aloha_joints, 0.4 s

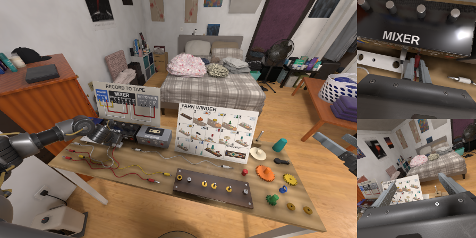R joints -33 58 51 144 -31 -19 -84, 448 -418 1149, 96 26 -7, 24 -95 -18, 110. L joints 57 62 -73 99 -54 -37 -75, 572 464 826, 50 13 -86, -6 -98 -18, 12. Torso joints 734. Base. Camera 138 12 1438, 74 11 -66, 15 -99 0
[1.003, 1.086, -1.269, 1.727, -0.950, -0.646, -1.313, 0.11, -0.577, 1.014, 0.891, 2.519, -0.548, -0.329, -1.461, 1.00, 0.734, 0.000, 0.000, 0.000]

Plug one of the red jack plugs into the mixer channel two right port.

[1.012, 1.060, -1.266, 1.677, -0.934, -0.634, -1.345, 0.00, -0.572, 1.018, 0.882, 2.516, -0.546, -0.333, -1.462, 1.00, 0.734, 0.000, 0.000, 0.000]
